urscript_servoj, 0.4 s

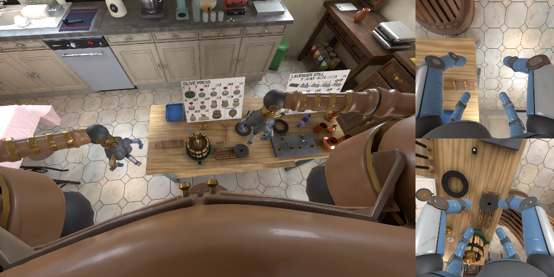R joints 72 85 -119 136 65 -74 -78, 432 -300 1021, 0 1 -100, -83 56 0, 90, tips 0 -55 179, 55 0 179, 0 54 179, -54 0 179. L joints 79 90 -134 126 60 -56 11, 407 417 933, 0 0 -100, -70 71 0, 118, tips 0 69 179, 68 0 179, 0 -69 179, -69 0 179. Torso joints 520. Base. Camera 96 -6 1742, 42 -5 -91, -11 -99 0
servoj([1.2645, 1.4788, -2.0839, 2.3675, 1.1265, -1.2837, -1.3567]) # right
rq_move(138) # right
set_thumb([0.000, -0.055, 0.179]) # right
set_index([0.055, 0.000, 0.179]) # right
set_middle([0.000, 0.054, 0.179]) # right
set_ring([-0.054, 0.000, 0.179]) # right
servoj([1.3832, 1.5623, -2.3442, 2.2048, 1.0408, -0.9756, 0.1988]) # left
rq_move(101) # left
set_thumb([0.000, 0.069, 0.179]) # left
set_index([0.068, 0.000, 0.179]) # left
set_middle([0.000, -0.069, 0.179]) # left
set_ring([-0.069, 0.000, 0.179]) # left
set_torso([0.520])
set_base([0.000, 0.000, 0.0000])

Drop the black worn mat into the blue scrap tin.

servoj([1.4372, 1.5863, -2.1242, 2.3062, 1.1911, -1.1585, -1.6713]) # right
rq_move(137) # right
set_index([0.054, 0.000, 0.179]) # right
set_middle([0.000, 0.055, 0.179]) # right
set_ring([-0.054, 0.000, 0.178]) # right
servoj([1.3814, 1.5607, -2.3448, 2.2025, 1.0404, -0.9765, 0.1992]) # left
set_index([0.069, 0.000, 0.179]) # left
